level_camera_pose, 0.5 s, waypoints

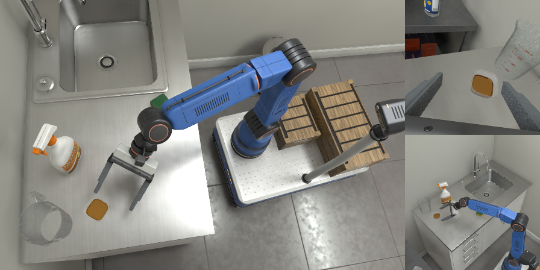R -178 1035 165, -44 61 -66, -89 -21 40, 110. Camera 2037, 9 93 35, 100 -9 0
R455759291456561434411479540110

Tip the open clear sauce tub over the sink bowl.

R445762292462560430412500548110
